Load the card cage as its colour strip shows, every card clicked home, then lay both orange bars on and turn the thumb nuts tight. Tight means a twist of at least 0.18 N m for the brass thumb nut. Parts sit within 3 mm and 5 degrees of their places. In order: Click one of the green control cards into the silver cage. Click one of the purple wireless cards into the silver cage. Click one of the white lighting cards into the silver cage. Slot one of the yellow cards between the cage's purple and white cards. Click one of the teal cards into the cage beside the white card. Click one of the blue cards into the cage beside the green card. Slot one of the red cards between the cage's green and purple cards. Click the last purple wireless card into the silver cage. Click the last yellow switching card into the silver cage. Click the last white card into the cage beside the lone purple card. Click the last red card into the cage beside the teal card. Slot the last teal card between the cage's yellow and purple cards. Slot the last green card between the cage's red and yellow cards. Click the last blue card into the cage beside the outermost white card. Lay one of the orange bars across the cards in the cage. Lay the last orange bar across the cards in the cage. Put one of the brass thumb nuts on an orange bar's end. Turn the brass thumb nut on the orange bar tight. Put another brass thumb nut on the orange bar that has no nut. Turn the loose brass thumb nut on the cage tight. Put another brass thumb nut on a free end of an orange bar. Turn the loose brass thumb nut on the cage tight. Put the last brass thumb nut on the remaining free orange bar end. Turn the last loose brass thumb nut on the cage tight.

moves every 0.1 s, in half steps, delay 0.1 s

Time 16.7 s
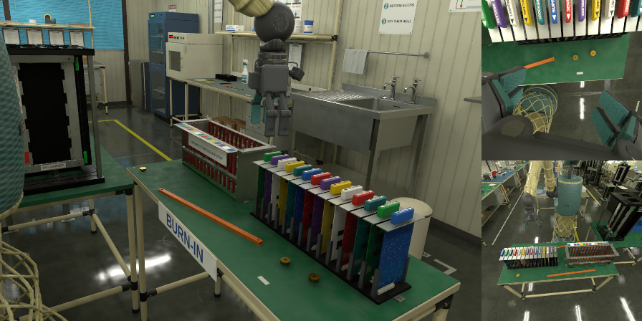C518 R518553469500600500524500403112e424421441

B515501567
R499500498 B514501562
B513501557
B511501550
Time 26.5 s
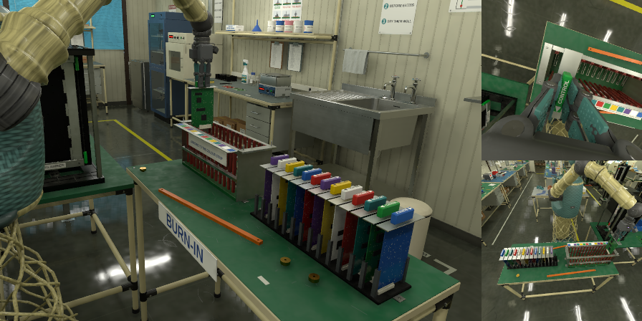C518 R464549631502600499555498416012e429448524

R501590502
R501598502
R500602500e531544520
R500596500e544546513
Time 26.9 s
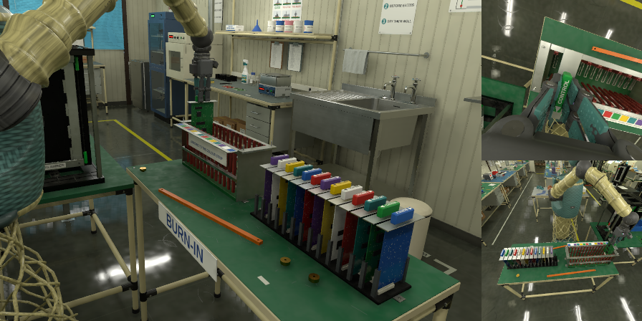C518 R464566631501600499555498416013e430455529

R500580500e533540513
R501558502
R501538502
R501530502
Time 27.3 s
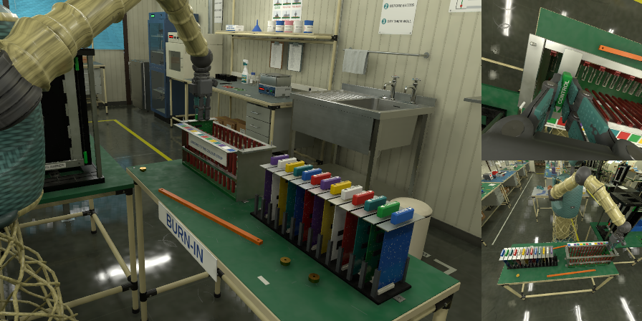C518 R464583631502600499555498416013e436463532

R501534502
R501530502
R501530502
hold
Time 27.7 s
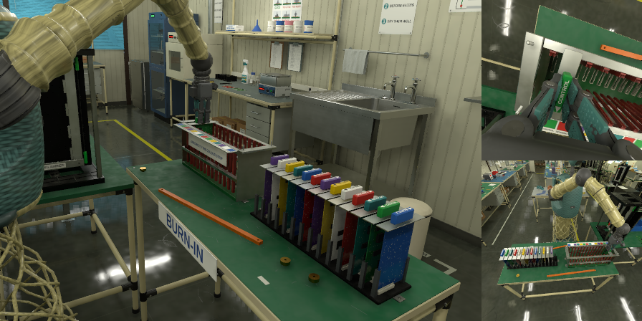C518 R464586631502600499555498416012e437465533

hold
R501512502
R501504502
R501502502
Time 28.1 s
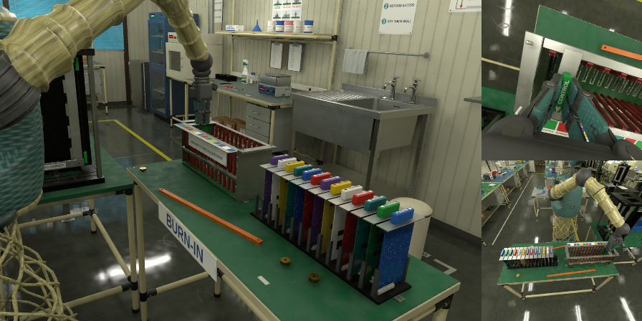C518 R464586631502600499555499416012e437465533

R501502502500500500510
R501502502500500500505
hold
hold
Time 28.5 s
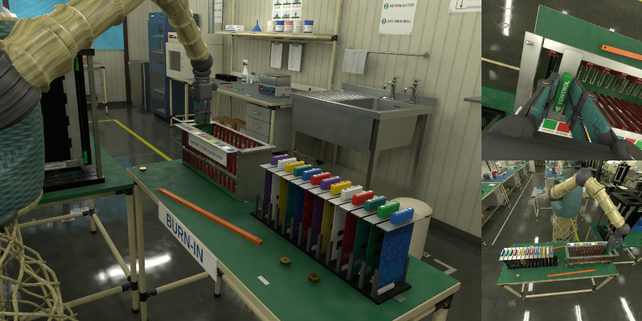C518 R464586631501600499555499416019e437465532

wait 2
R501498502
R501482502
R500460500
R500438496499502498500
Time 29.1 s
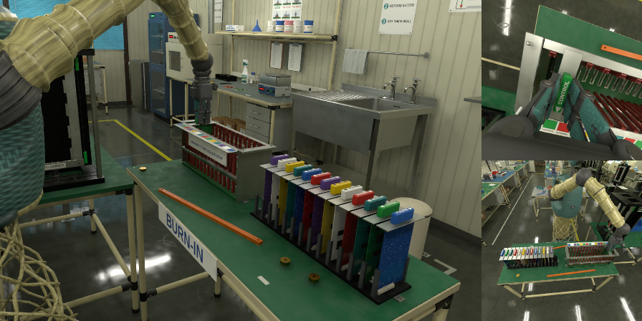C518 R464586631501600499555498416018e437464532

R504432488500508500500
R520440464500528500500
R537460436500550500504e496448458
R550478414500566500500
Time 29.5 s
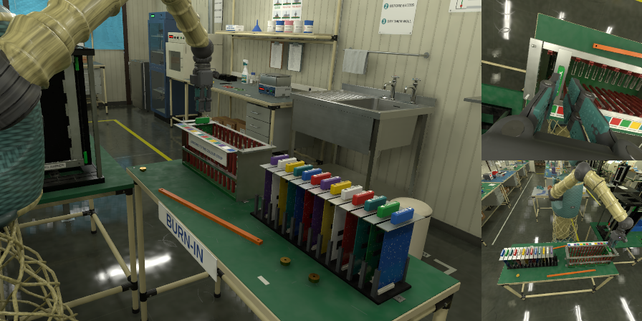C518 R465573630502600499550498414018e434456527

R558492402500576500500
R561498398499580503500
R561500398499580503500
R561502398500580500500
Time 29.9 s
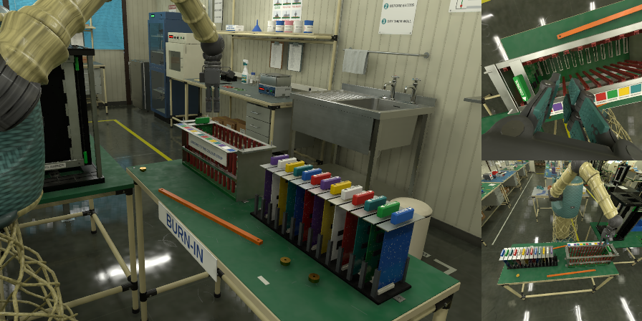C518 R478569608501600498494498400021e433445518

R558502397499578498500
R557500400497578499500e491474478
R559500399498578501500e496478478
R561502398500578500500e495484483
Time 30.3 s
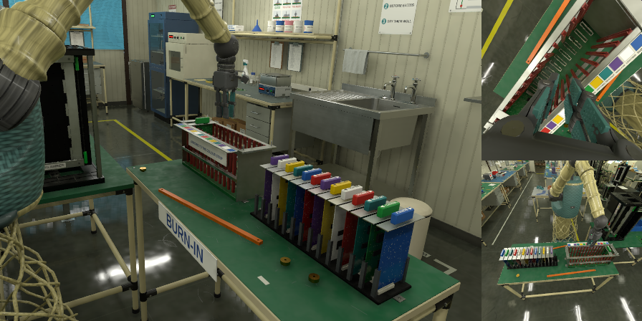C518 R489570588501600498445499416022e431438512

R560502397500580500500
R559500399500580500500
R560500401500578500500
R560502401497576499500
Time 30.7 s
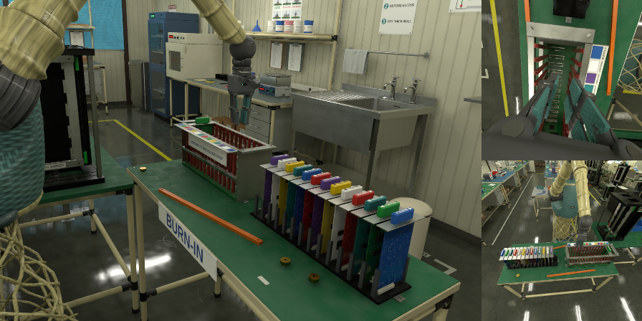C518 R504570564499600498405499469022e430434508

R559502399497578499500
R559502399500580500500e513502495
R560502397500578500500e520504492
R559504399499576498500e520508496
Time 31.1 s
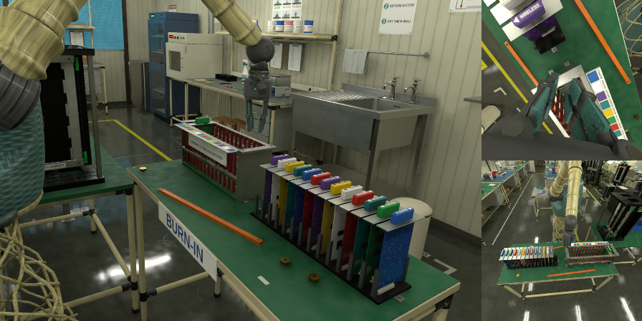C518 R516570542499600499404499528022e432434506

R555506405499574498500e520512503
R547512419499564498500
R541518434499552498500
R526526457499532498500
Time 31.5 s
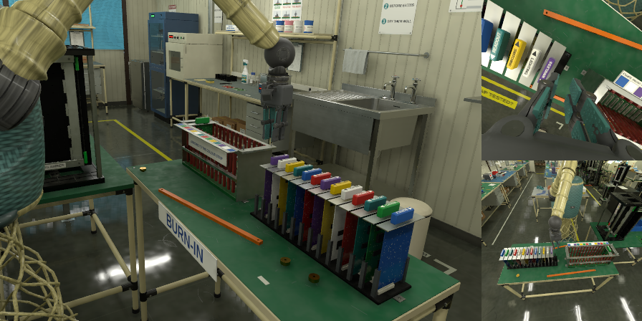C518 R528571521499600500432499574022e437436506

R512524480497516499500
R502516495498506501500
R500506500
hold
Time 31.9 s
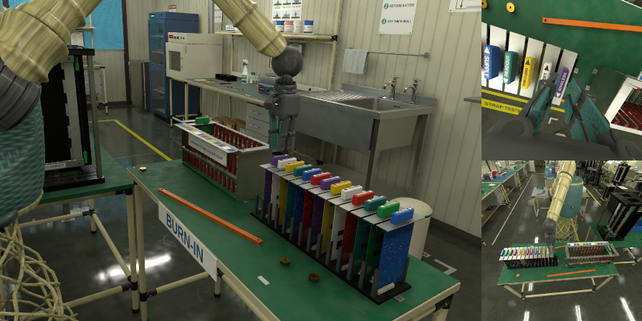C518 R532576515499600499446500584022e441440507

R499500498
hold
hold
R498524501
